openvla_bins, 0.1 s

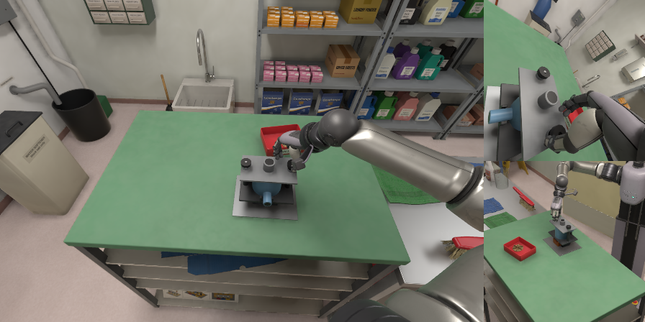R 115 1 616, 0 67 74, -54 -63 56, 44, tips 12 9 105, 20 65 105, 6 66 106, -8 34 55. Base. Head -22 48. Camera 620, 0 -67 -74

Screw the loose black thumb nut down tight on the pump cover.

126 125 131 128 128 128 92 128 129 128 128 128 128 128 128 128 128 128 128 128 128 128 128 128
